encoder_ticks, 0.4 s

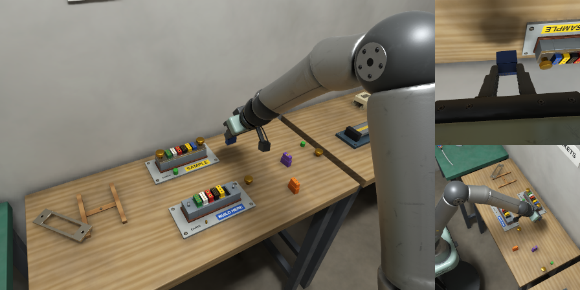R joints 11 29 0 106 40 12 -51, 661 -96 104, 60 2 -80, -3 100 0, 28. Torso joints 494. Camera 83 303 632, 66 -40 -64, -49 -87 3
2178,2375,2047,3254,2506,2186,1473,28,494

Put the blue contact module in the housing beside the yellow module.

2425,2363,2282,3275,2538,2387,1040,0,495
